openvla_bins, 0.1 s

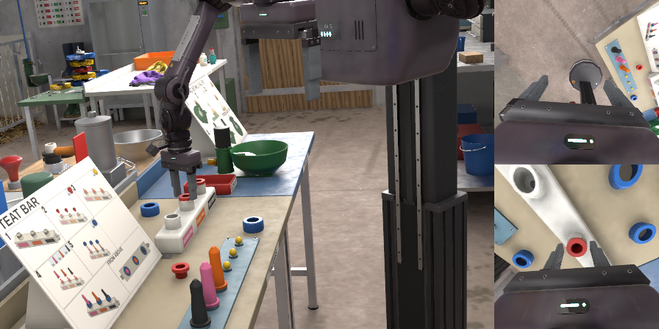R -167 79 1732, 9 96 28, -75 -12 65, 51. L 51 -109 919, 9 96 28, -63 -16 76, 110. Base. Camera 639, -9 -96 -28

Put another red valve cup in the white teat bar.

128 128 128 128 128 128 134 128 128 128 128 128 128 255 128 128 128
